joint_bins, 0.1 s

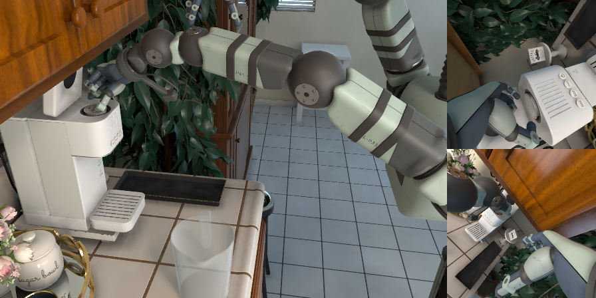R joints 155 -8 40 44 73 -57 -42, 535 -73 474, 0 0 -100, 100 0 0, 81, tips 13 -10 103, 18 89 104, 3 90 105, -11 90 102. L joints 126 -8 24 38 19 -27 -77, 763 74 330, 60 43 -67, -58 81 0, 34, tips 12 -8 93, 13 -71 93, 5 -37 62, -8 -34 56. Torso joints 792. Camera 367 820 678, 14 -86 -49, -99 -16 0

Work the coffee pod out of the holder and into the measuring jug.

128 128 128 128 128 128 128 255 128 128 128 128 128 128 128 128 128 128 128 128 126 128 127 125 128 127 128 107 128 128 128 128 128 128 128 128 128 128 128 128 128
